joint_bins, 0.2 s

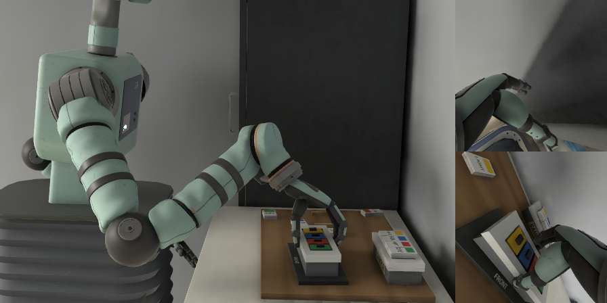R joints 28 39 -10 118 55 -117 56, 503 -311 913, 5 -33 -94, 100 7 3, 54, tips 10 4 105, 17 70 105, 3 71 105. L joints -49 -4 -7 118 23 -26 84, 199 217 673, 63 -58 -51, -28 -79 54, 81, tips 13 10 103, 18 -89 104, 3 -89 105. Torso joints 238. Base. Camera 417 -1433 1301, -7 98 -20, 100 7 0

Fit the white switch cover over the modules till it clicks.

130 127 129 132 130 121 132 131 125 105 132 128 144 131 128 137 129 128 129 128 128 128 129 128 255 128 128 128 128 128 128 128 128 128 128 128 128 128
